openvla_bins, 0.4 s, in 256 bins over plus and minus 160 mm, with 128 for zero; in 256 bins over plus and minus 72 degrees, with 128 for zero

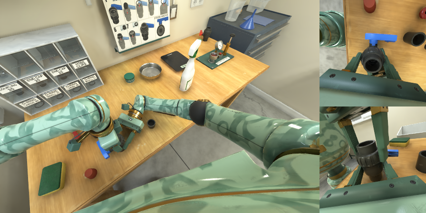R -171 154 490, -40 82 -40, -91 -33 24, 53. L -173 136 457, 0 58 81, -51 -70 50, 63. Base. Head -17 54. Camera 532, 0 -58 -81

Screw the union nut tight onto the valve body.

127 127 129 128 130 131 92 127 128 128 128 126 126 124 128 128 128 128 128
